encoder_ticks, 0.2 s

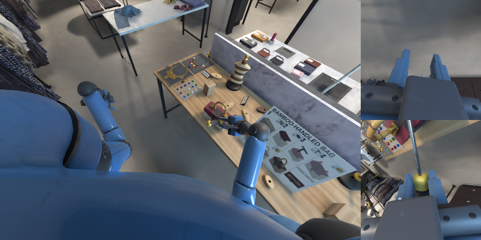R joints -1 -1 121 33 -87 69, 505 -89 1078, 45 55 -71, -69 -29 -66, 27. L joints 50 18 102 10 -105 -108, 429 573 1055, 29 9 -95, -84 -46 -30, 38. Torso joints 810. Base. Head 18 60. Camera 94 20 1719, 47 16 -87, 31 -95 0
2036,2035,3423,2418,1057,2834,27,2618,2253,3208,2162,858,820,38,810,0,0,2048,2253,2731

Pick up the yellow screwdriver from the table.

2073,2035,3387,2528,1118,2868,0,2583,2204,3280,2223,815,951,44,810,0,0,2048,2252,2731
